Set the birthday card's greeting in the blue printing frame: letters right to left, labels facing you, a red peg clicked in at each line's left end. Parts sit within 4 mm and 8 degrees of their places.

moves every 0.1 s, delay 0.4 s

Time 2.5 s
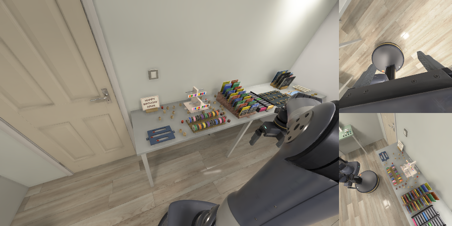C540 R612616329500600500600500490110e556531271

hold
B503499502
B510497508
B521494516
B531491523
B540488530
B548486536
B555485541
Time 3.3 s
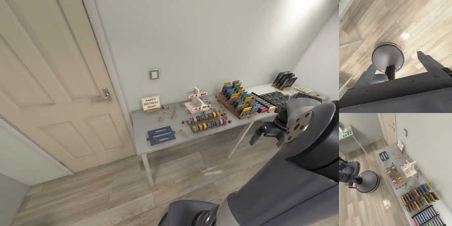C540 R613615329500600501600500490110e556531270

R500500501 B560484546
B562483548
B564482549
B564482548
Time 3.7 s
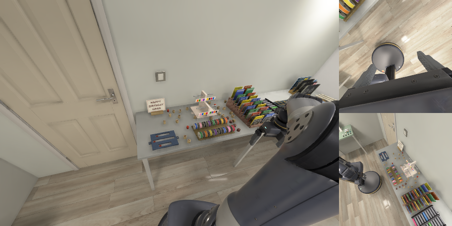C540 R612616329500600501600500490110e556531268

B564483548
B560484545
B554485541
B546487536
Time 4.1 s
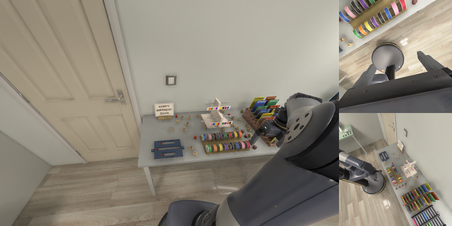C540 R612616329500600500600500490110e555531267

B539489530
B530492522
B521494516
B510497508
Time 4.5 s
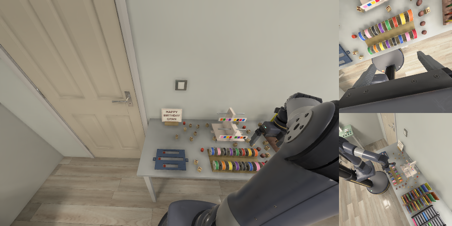C540 R612616329500600500600500490110e556531268

hold
hold
hold
hold
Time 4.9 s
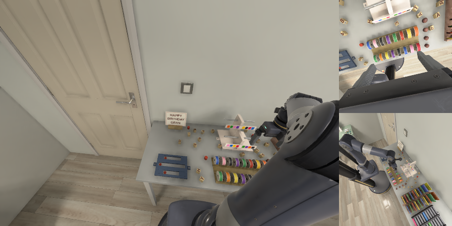C540 R612616328500600500600500490110e556531269

B500499500
B501492500
B501480500
B502466500
